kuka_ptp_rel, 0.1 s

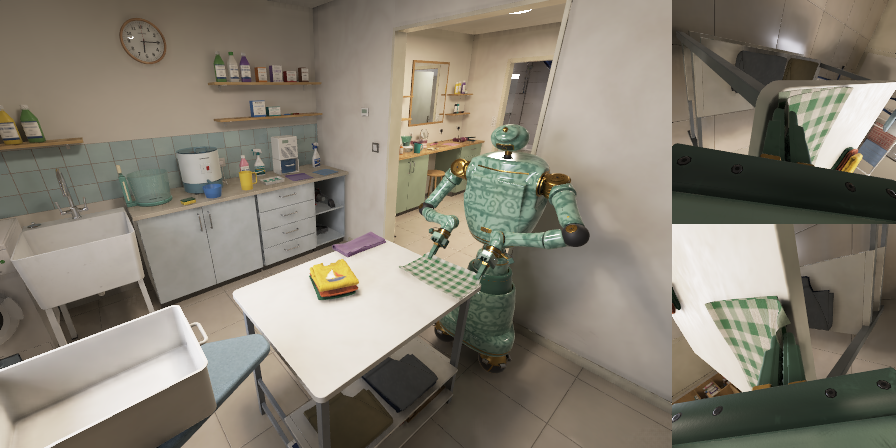R joints 28 29 -59 118 26 -99 3, 455 -121 824, 66 0 -75, -75 -1 -66, 2. L joints 73 38 -111 120 37 -90 41, 457 144 826, 67 -1 -74, 74 1 67, 2. Torso joints 330. Base. Camera 1729 707 1637, -56 -73 -40, -79 62 -2

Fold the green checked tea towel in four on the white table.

R: PTP_REL {A1 1.51, A2 -0.66, A3 1.40, A4 -0.42, A5 2.88, A6 -1.44, A7 -0.86}
R: GRIP(1.8)
L: PTP_REL {A1 2.10, A2 0.19, A3 0.62, A4 -0.47, A5 2.79, A6 1.41, A7 -2.02}
L: GRIP(1.3)
